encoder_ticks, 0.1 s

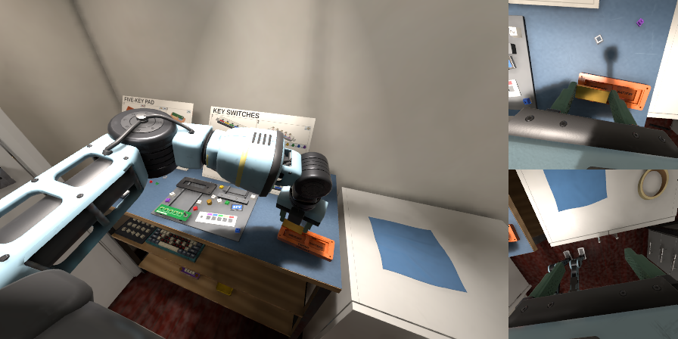R joints -5 114 41 115 -68 88 -141, 415 -378 199, 0 0 -100, 0 -100 0, 110. L joints 125 12 -105 92 88 -78 70, 515 13 60, 17 5 -98, -18 -98 -8, 59. Torso joints 415. Base. Camera 192 27 476, 76 25 -60, 32 -95 0
1995,3343,2510,3359,1270,3052,443,110,3469,2181,853,3099,3049,1165,2845,59,415,0,0,2048

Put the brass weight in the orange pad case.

1996,3343,2511,3360,1271,3052,444,110,3448,2151,844,3078,3025,1173,2884,54,415,0,0,2048
